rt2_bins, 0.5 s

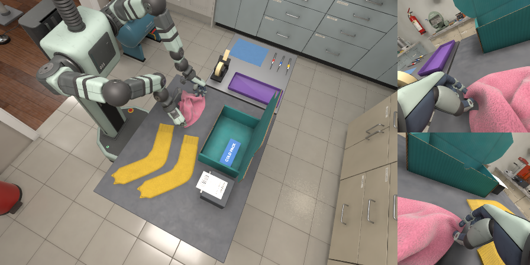R 539 -61 11, 17 23 -96, 78 -63 -1, 5, tips 14 27 103, 14 53 104, 5 36 58, -9 34 51. L 557 134 11, 16 -34 -93, -91 -43 0, 4, tips 14 -29 103, 14 -54 104, 5 -37 57, -8 -34 51. Base. Camera 748 -533 929, -11 43 -89, 94 35 5

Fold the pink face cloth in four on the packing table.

0 127 129 129 128 128 128 255 128 131 128 128 125 128 128 129 125 128 129 125 126 127 128 128 128 128 255 128 126 128 128 130 128 128 127 127 128 127 126 128 128 128
